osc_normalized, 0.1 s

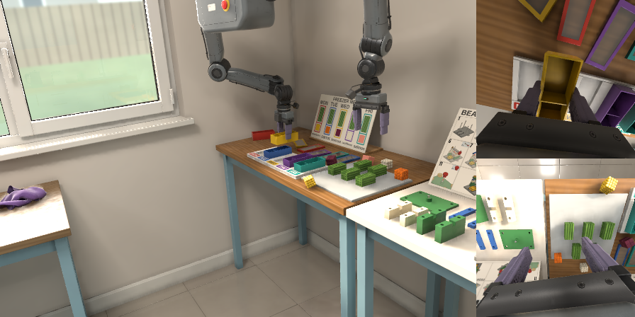R 133 -525 1041, 0 0 -100, 0 100 0, 94. L 263 50 902, -1 5 -100, -12 -99 -4, 51. Base. Camera -1021 -1334 1400, 56 77 -30, 79 -60 -9

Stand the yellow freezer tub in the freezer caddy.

[0.000, 0.000, 0.000, 0.000, 0.000, 0.000, -1.00, -0.089, -0.113, -0.015, 0.003, 0.008, -0.018, 0.01, 0.000, 0.000, 0.000]
